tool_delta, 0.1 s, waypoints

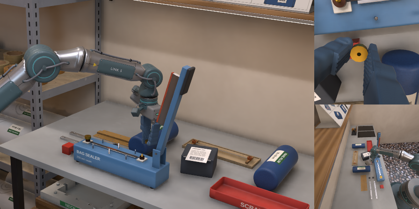R -5 742 1641, 0 100 -1, -57 0 82, 22. Base. Camera 854, 1 34 94, 100 -4 0

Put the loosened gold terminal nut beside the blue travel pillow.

R477500515499499479478 B500500500
